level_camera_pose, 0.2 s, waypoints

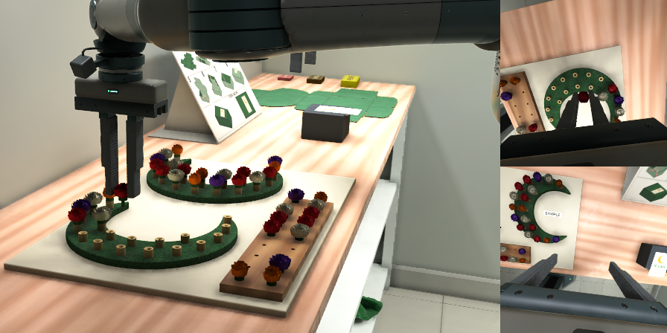R 124 214 1562, 0 100 0, 29 0 96, 128. L -179 344 1048, 1 100 1, -95 1 31, 25. Base. Camera 1317, 1 28 96, 100 -4 0
R531554641500600500529500596128 L455586512501600501405501531025 B500500500

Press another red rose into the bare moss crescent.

L443586511500600500402500522000
